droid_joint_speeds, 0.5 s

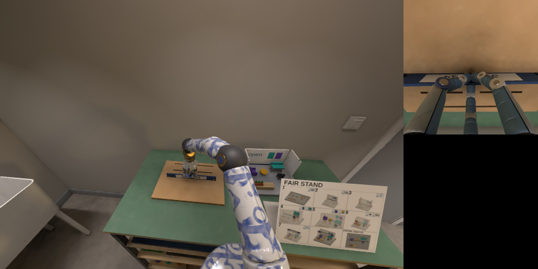R joints -15 55 24 72 -23 58 -17, 563 280 911, -1 0 -100, 51 86 -1, 3, tips 0 -7 146, 7 4 147, -11 7 149. Torso joints 580. Base. Camera 28 160 1621, 81 8 -58, 10 -100 0

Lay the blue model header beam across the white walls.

[0.25, -0.33, 0.06, 0.13, 0.10, 0.20, -0.20, 1.00, 0.000, -0.017, 0.009, 0.014, 0.004, 0.007, -0.016, 0.012, 0.008, 0.000, 0.000, 0.000, 0.000]
